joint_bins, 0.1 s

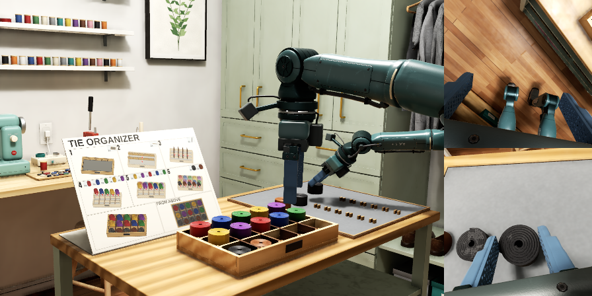R joints 102 85 -107 81 -105 42 23, 532 -628 77, 67 -24 -70, -33 -94 1, 50. L joints 125 26 -113 69 -59 96 -142, 533 183 242, 0 0 -100, 0 -100 0, 110. Torso joints 271. Base. Camera 457 1022 443, 23 -96 -16, -97 -24 2

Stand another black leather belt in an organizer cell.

131 128 133 137 125 137 132 105 128 128 128 128 128 128 128 255 128 128 128 128
